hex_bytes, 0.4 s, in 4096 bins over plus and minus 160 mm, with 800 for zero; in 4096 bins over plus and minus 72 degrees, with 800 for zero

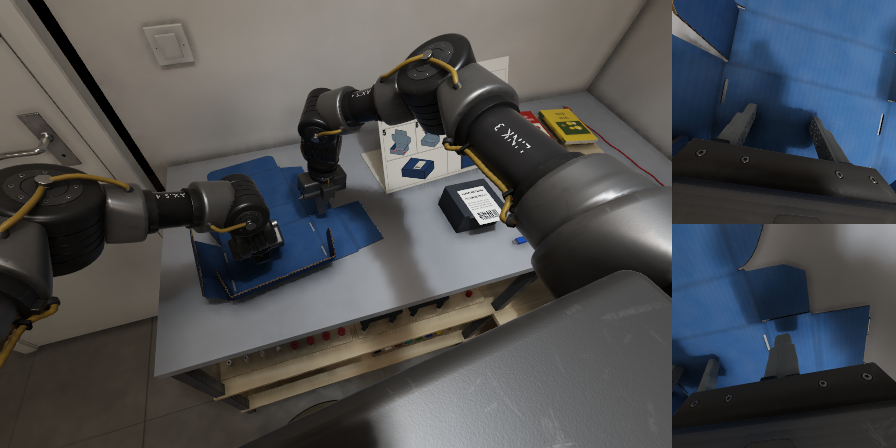R -40 625 526, -6 100 -3, 90 6 42, 0. L -193 651 413, -18 90 39, 91 0 42, 74. Base. Camera 669, 0 80 60, 100 0 0

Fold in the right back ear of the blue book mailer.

9C9A4B87C7468007FFFFF80080080080080080051C800800800
